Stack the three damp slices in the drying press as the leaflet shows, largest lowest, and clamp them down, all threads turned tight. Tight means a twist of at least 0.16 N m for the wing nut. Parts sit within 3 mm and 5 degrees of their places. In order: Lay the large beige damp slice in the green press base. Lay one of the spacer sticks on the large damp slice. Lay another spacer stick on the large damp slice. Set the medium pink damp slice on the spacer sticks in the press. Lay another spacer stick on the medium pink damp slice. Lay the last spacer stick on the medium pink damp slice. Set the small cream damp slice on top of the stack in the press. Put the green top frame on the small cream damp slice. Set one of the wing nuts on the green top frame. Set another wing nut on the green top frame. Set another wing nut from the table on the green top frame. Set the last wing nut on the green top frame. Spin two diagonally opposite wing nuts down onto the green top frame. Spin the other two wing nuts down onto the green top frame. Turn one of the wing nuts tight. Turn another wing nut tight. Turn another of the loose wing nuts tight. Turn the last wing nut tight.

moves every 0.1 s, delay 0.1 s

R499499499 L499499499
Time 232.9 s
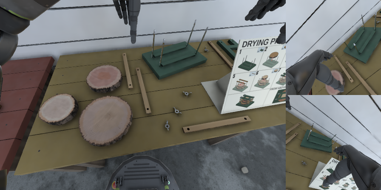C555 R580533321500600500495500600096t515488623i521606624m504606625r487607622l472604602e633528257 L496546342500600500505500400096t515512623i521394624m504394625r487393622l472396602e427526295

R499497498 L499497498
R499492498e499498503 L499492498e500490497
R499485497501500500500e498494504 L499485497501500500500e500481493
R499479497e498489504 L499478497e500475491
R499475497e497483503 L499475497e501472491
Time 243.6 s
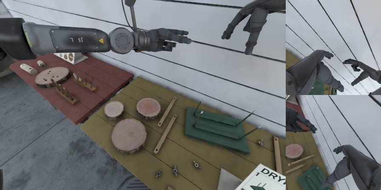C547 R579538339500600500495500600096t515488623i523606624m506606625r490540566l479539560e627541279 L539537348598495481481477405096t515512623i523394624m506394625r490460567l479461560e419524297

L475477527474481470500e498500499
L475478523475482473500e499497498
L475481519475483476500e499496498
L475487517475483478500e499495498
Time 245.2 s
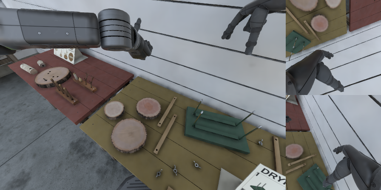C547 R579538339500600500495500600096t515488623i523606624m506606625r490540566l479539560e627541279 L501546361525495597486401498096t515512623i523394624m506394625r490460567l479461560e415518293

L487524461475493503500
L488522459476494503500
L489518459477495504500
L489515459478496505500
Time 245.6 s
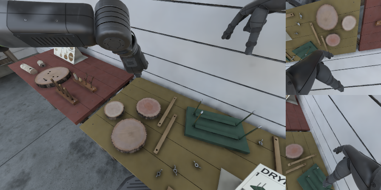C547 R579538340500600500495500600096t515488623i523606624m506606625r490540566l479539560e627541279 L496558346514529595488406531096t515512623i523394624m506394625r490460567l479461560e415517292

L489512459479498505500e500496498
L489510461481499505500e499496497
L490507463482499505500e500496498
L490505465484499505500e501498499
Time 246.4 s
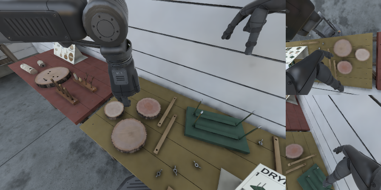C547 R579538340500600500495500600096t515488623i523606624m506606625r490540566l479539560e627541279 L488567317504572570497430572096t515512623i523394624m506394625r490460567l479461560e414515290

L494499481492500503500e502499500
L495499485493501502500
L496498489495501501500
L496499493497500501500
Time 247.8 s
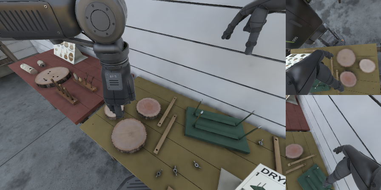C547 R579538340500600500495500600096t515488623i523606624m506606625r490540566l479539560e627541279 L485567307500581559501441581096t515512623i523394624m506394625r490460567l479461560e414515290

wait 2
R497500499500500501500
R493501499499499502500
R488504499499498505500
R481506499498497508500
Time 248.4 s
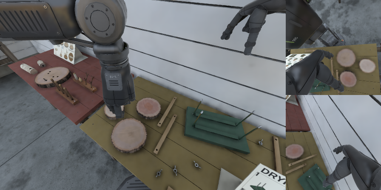C547 R578539340498600499495501600096t515488623i523606624m506606625r490540566l479539560e627541279 L485567307500581559501441581096t515512623i523394624m506394625r490460566l479461560e413515290

R475509498497497511500
R470510497495496514500e499504502
R464511495493496517500e500505501
R460511492491496520500e500509502
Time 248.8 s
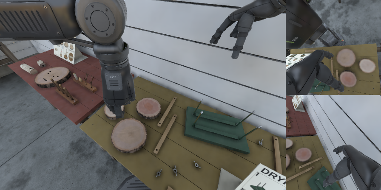C547 R569542339485599494490504599096t515488623i523606624m506606625r490540566l479539560e627544280 L485567307500581559501441581096t515512623i523394624m506394625r490460567l479461560e413515290

R454511489489496524500e499511503
R451509486486497527500e500513502
R449506482482498529500e498513504
R449500479478499531500e498514504
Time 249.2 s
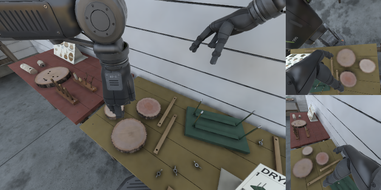C547 R551547335456587478482515597096t515488623i523606624m506606625r490540566l479539560e626547281 L485567307500581559501441581096t515512623i523394624m506394625r490460567l479461560e414515290

R449496477473500534500e498517503
R452490477468502536500e498520503
R457483479463503536500e498519502
R463477484458504536500e498519502
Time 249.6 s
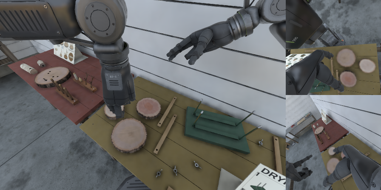C547 R530544325425547453470538587096t515488623i523606624m506606625r490540566l479539560e626553282 L486566307500581559501441581096t515512623i523394624m506394625r490460567l479461560e414514290

R470473490453506537500e498520500
R478475500447506536500e498525499
R486474510442507535500e498524498
R494481522437506533500e498523497
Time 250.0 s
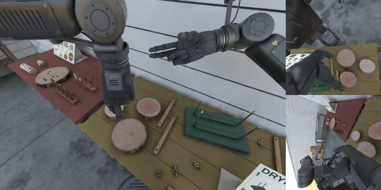C547 R518532321416475452449565556096t515488623i523606624m506606625r490540566l479539560e625562283 L486567307501581559501441581096t515512623i523394624m506394625r490460566l479461560e414515290

R500489534433506532500e498522497
R503493543431506530500e496516500
R502496550431506528500e495506505
R500499552431506527500e493496510
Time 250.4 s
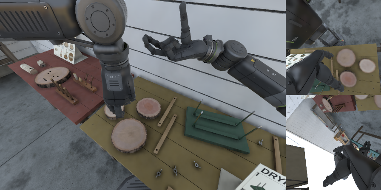C547 R518525336438423510422563499096t515488623i523606624m506606625r490540566l479539560e624570282 L485567307500581559501441581096t515512623i523394624m506394625r490460566l479461560e414515290

R497509550431505525500
R496521545430505523500
R495534537432506521500
R495544530432509520500
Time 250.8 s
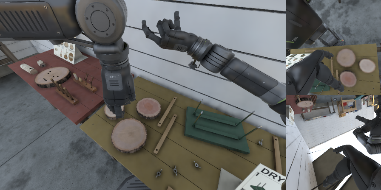C547 R519528357462445574408520467096t515488623i523606624m506606625r490540566l479539560e621567287 L486567307500581559501441581096t515512623i523394624m506394625r490460566l479461560e414515290

R498551526433512518500e490480514
R502553524436517515500e489473515
R508550519440521512500e486469516
R510546510443523510500e485469514
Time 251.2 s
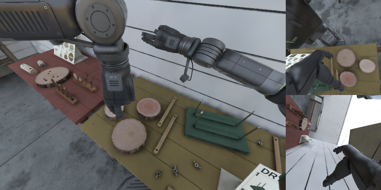C547 R519552372482531593406467493096t515488623i523606624m506606625r490540566l479539560e617559292 L486567307500581559501441581096t515512623i523394624m506394625r490460566l479461560e414515290

R513540500447526508500e487468511
R516532490451528506500e485467510
R518526483455529504500e486466507
R518518478459529503500e487468505
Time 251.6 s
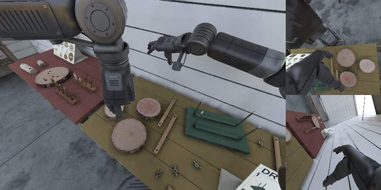C547 R524570373499582557415469542096t515488623i523606624m506606625r490540566l479539560e611547297 L486567307500581559501441581096t515512623i523394624m506394625r490460566l479461560e414514290

R517510475463529501500e487471504
R517503473466529499500e487471502
R516497473469527498500e487472501
R514492473473526497500e488475500
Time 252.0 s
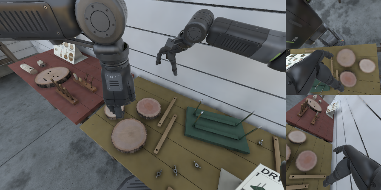C547 R531578363508600503441502581096t515488623i523606624m506606625r490540566l479539560e607535298 L486567307500581559501441581096t515512623i523394624m506394625r490460566l479461560e414515290

R512489473476523496500e489477499
R511487475480521496500e490479498
R509485478483519496500e492481497
R508485481485517496500e492484498
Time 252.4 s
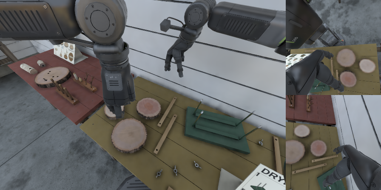C547 R538574350506592461475539589096t515488623i523606624m506606625r490540566l479539560e603525297 L486567307501581559501441581096t515512623i523394624m506394625r490460566l479461560e414514290

R506486484488513496500e493486498
R505488487490511497500e494489498
R503490489493508498500e496492498
R502493492495506498500e497495499
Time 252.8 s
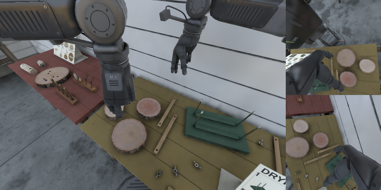C547 R541569343501584445495555584096t515488623i523606624m506606625r490540566l479539560e601520296 L486567307501581559501441581096t515512623i523394624m506394625r490460566l479461560e414514290

R500496495e498497500
hold
R500499499500500500500
R500499499
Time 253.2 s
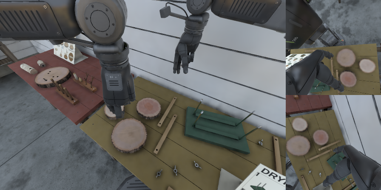C547 R541567341499581441501559581096t515488623i523606624m506606625r490540566l479539560e600518295 L486567307501581559501441581096t515512623i523394624m506394625r490460566l479461560e414514290

hold
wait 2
R499498498
R499498497
hold
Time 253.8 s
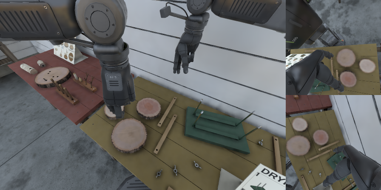C547 R541567341499581441501559581096t515488623i523606624m506606625r490540566l479539560e600518295 L486567307501581559501441581096t515512623i523394624m506394625r490460566l479461560e414515290

hold
hold
R494505499t500504501i500493501m500496500 L499507498t500496501i500507501m500504500
R488513499t500509501i500487501m500491500 L499516496t500491501i500513501m500509500
R479527499t500511501i501486501m500488500 L498531494t500489501i501514501m500512500e499511505
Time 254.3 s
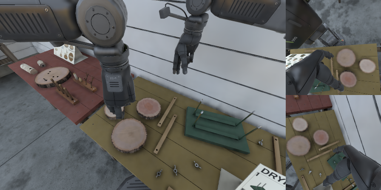C547 R540568340499581441501559581096t515490624i523601625m506604625r490540566l479539560e600518296 L485569306500581559501441581096t515510624i523399625m506396625r490460566l479461560e414515290

R472537500t500513500i501489500m500488500 L498542492t500487500i501511500m500512500e499515507
R465546500t500507500i500496500m500489500 L497553490t500493500i500504500m500510500e500521510
R461551500500500500500t500506500i500497500m500495500 L497559488t500494500i500503500m500505500e501526513
R459554499t500504500m500499500 L497563487t500496500m500501500e503529514
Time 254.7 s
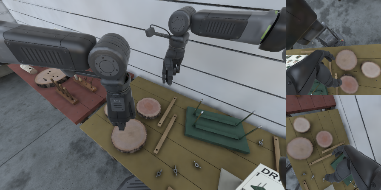C547 R529583340500581441501559581071t515503624i524588626m506589625r490540566l479539560e594523301 L485586304500581559501441581071t515497624i524411626m506410625r490460566l479461560e413520293

R459555500t500511500i500495500m500498500r500500498l500500498 L497564487t500489500i500505500m500503500r500499498l500500498e505533515
R460555500t500503500i500499500r500500499l500500499 L498564487t500497500i500501500m500502500r500499499l500500499e507535515
R460554500t500499500i500501500m500499500r500500501 L498563487t500501500i500499500e510536513
R461554499r500500501l500500501 L498563487r500500501l500500501
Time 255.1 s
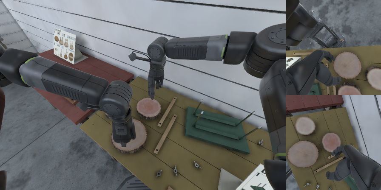C547 R513606341500581441501559581061t515510624i524586626m506587625r490540565l479539559e582532309 L484613299500581559501441581061t515490624i524414626m506413625r490460565l479461559e416533299

R461554499e459532513 L498562488
R460553500e456532510 L498557489
R460553500t500499500e456534506 L498550490
R464550499e459537502 L499537492
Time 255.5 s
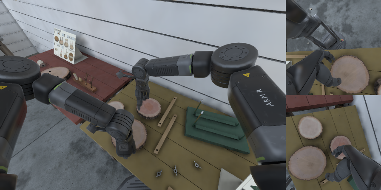C547 R497628341500581441501559581066t515507624i524587626m506588625r490540566l479539560e565545314 L483637295500581559501441581065t515493624i524413626m506413625r490460566l479461560e420549303

R468544499 L500524494
R477532500 L500511497500501500500
R484521499e482527497
R493510500
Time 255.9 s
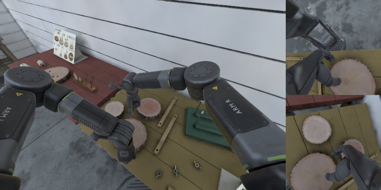C547 R485644340500581441501559581066t515506624i524587626m506588625r490540566l479539560e551558314 L483646293501581559501441581065t515493624i524413626m506413625r490460566l479461560e422557304

L501499499
hold
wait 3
L502499499
R502499499
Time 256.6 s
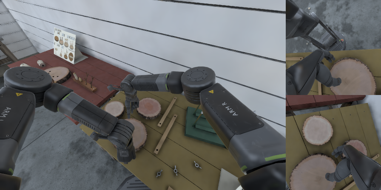C547 R484646341499581441501559581066t515506624i524587626m506588625r490540566l479539560e549562313 L483646293501581559501441581065t515493624i524413626m506413625r490460566l479461560e422557304

L502499499
hold
hold
hold
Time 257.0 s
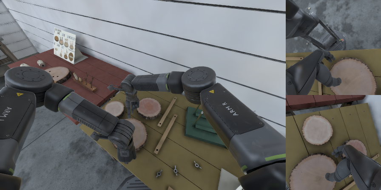C547 R484646341499581441501559581066t515506624i524587626m506588625r490540566l479539560e550562313 L484646293501581559501441581065t515493624i524413626m506413625r490460566l479461560e422557304

R500505499 L501505500
R500512498e499517498 L500512501
R500520495e501526496 L500521502
R500524494e500528495 L500524504
R500521492e500522495 L500521506
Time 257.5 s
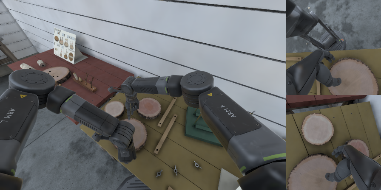C547 R484650340499581441501559581066t515506624i524587626m506588625r490540566l479539560e550568312 L484650294501581559501441581065t515493624i524413626m506413625r490460566l479461560e423560304

R500515490e503516496 L500514508
R501506489e504509499 L501506509
R501501488e505506500 L501502510
R501499489 L501499510
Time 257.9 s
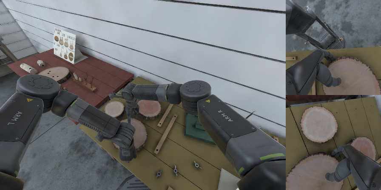C547 R484657337499581441501559581066t515506624i524587626m506588625r490540566l479539560e551574311 L483657297501581559501441581066t515493624i524412626m506413625r490460566l479461560e423564304

R500500488 L501499512i500502500m501501500
R500500488i499496500m500496500 L501499512501499500500
R500501488i499494500m500494500 L501500512i499506500m501505500
R499501490i499491500m500491500 L501499511i499509501m500508501
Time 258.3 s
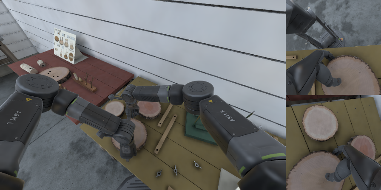C547 R484656335499582443501557582072t515506624i524594625m506594625r490540566l479539560e553575311 L484657299501582557501443582071t515493624i525407625m506407625r490460566l479461560e423563304

R499500491i499489501m500489500 L501498509i498511501m500510501
R499497491i499487501m500487500 L500495509i498513501m500512501
R500494492i499486501m500485500 L500493508i498515501m500514501
R499490492i499484501m500484500 L501489507i498516501m500515500
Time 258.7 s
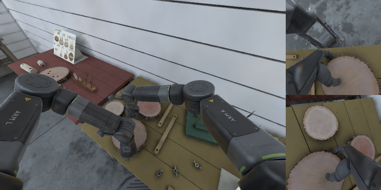C547 R484656334499582443501557582074t515506624i524595624m506595625r490540566l479539560e553574311 L484657299500583556501444583074t515494624i524405624m507405625r490460566l479461560e423563304

R499487492i498483501m500482500 L501485506i498518501m500517500
R498482492i498482500m500481499 L501479506i498519501m500518499
R498479492i498482500m500481499 L501477506i498520500m500519498
R498481492i499482500m500481498 L501479507i499520500m500519498
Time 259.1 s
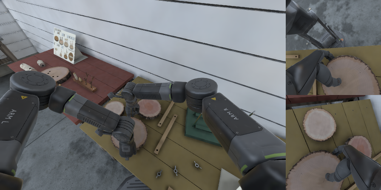C547 R485651335499582443502557582071t515506624i524592625m506593626r490540566l479539560e555572312 L483652299500583556501444583072t515494624i524407625m506407626r490460566l479461560e422560303

R498487491i499482500m500481498 L501484507m500519497
R498493490m500481498 L501490508i498519499
Ri498483500 Li498519499m499518497
Rm500481497
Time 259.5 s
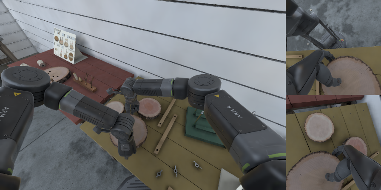C547 R484646335499583444502556583068t515506624i524589625m506590626r490540566l479539560e555569313 L483647298500583556501444583068t515494624i524411625m507411625r490460566l479461560e421557303

Ri498483499 Lm500518498
Rm500481497
Ri498483499m500481497 Li498518499
Rm500481497
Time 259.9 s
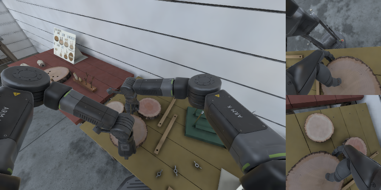C547 R485646336499583444502556583067t515506624i524588625m506589625r490540566l479539560e556569313 L483647298500583556501444583067t515493624i524412625m506411625r490460566l479461560e421557303

Li498519499m500518497
R499498489m500481497 L503495511
R503494491496500500500 L505490512504501499500m500519497
R509487493496502500500 L510483515504502499500
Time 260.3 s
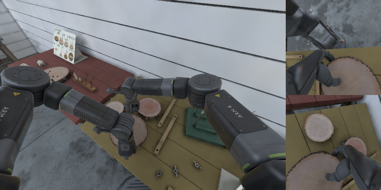C547 R485645336499583444502556583067t515506624i523587625m506588625r490540566l479539560e556568313 L484646298500583556501444583066t515493624i524412625m506412625r490460566l479461560e421556303

R515479496496503500500 L514475518504504500500
R521470499497504501500m500480497e521483503 L519467522504505500500
R527464502497505501500e527478502 L523461524504506500500
R530460503497506501500e528477501 L525457526504506499500
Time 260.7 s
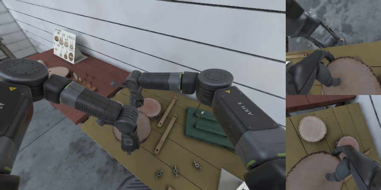C547 R492636339496583444506556582067t515506624i523587625m506588625r490540566l479539560e562564313 L489637301504583555506444583066t515493624i524413625m506412625r490460566l479461560e424551304

R530459503496506500500e528478498 L526455526504507499500
R529457503496506500500i499484500 L526454526504507499500
R529458503496506501500 L526455526505507499500
R527460502496505501500m500479496 L525457525505506499500
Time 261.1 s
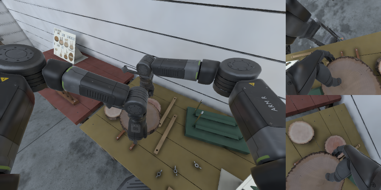C547 R504620345490583445515556582067t515506624i524587625m506588625r490540566l479539560e573554313 L498621308509583554513445582066t515493624i524413625m506412625r490460566l479461560e428542305

R524465500496504501500 L522460523504506499500e515480499
R518471498496503501500 L518467520504505499500i499518500e512482498
R511479495496502501500 L513475518
R504487493496501500500 L509483514505502499500
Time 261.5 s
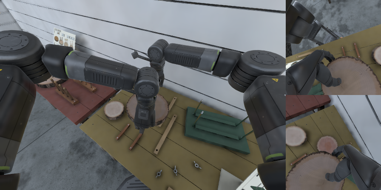C547 R515607350486583446520556580067t515506624i524587626m506588625r490540566l479539560e582548311 L505608313513583554520445581066t515493624i524412626m506412625r490460566l479461560e433535305

R499493491i499483499 Li498519499m500519497
hold
Rm500478496
hold
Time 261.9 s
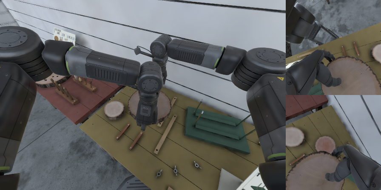C547 R517604351486583446522556580067t515506624i524587626m506588625r490540566l479539560e583546311 L507605314514583554521444580066t515493624i524412626m506412625r490460566l479461560e435533305

Ri498484499m500478496
B502495492
Li498520498 B506484478
Lm500520496 B509472461
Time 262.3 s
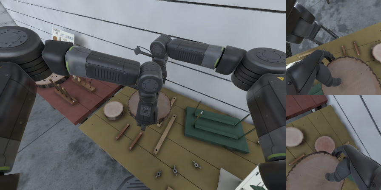C547 R517604351486583446522556580066t515506624i524587626m506588625r490540566l479539560e584546311 L507605314514583554521444580066t515493624i524412626m506412625r490460566l479461560e436533305

R502502491i498484498 B512462448
B514455437
B516450431
Rm500477495 B516450430
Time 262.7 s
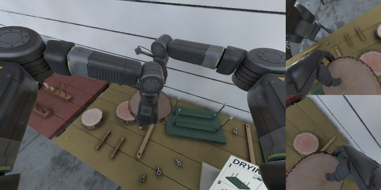C547 R517604351486583446522556580066t515506624i524587625m506588625r490540566l479539560e580546311 L508605314514583554521444580066t515493624i524413625m506413625r490460566l479461560e432533301

Ri498485499 B515452433
B513458441
Ri499485500 B510467454
B507478469
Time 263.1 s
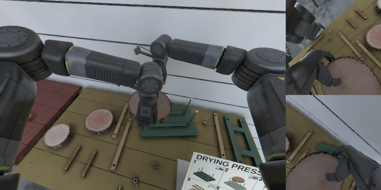C547 R516604350485583446522556580066t515506624i523586625m506588625r490540566l479539560e579546310 L506605313514583554522445580066t515493624i524413625m506413625r490460566l479461560e431533302

L497496509 B504490485
Ri498485500m500477496
Li498518499m500519497
Ri498486500
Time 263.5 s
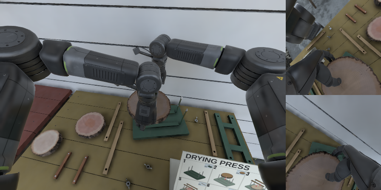C547 R515604350486583446522556580066t515506624i524587625m506588625r490540566l479539560e582546310 L505605313514583554521444580066t515493624i524413625m506413625r490460566l479461560e433533304

hold
R500502489496499502500
hold
Ri498485499m500476495
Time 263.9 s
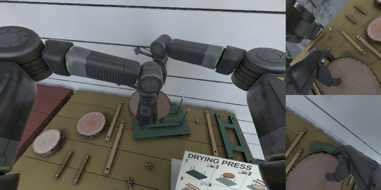C547 R517604351485583446522556580067t515506624i524588626m506589625r490540566l479539560e583546311 L507605314514583554521444580066t515493624i524413625m506412625r490460566l479461560e435533304

hold
hold
Rm500475495
hold
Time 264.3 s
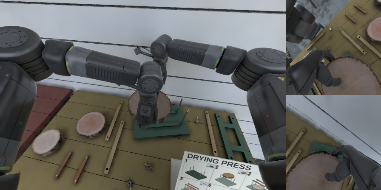C547 R517604351485583446522556580067t515506624i524587625m506588625r490540566l479539560e584546310 L507605314514583554521444580066t515493624i524413625m506412625r490460566l479461560e435533305

Lm500520497
hold
R499501490496500501500 L506497512504500498500
R506501493496501501500 L510497515504502498500
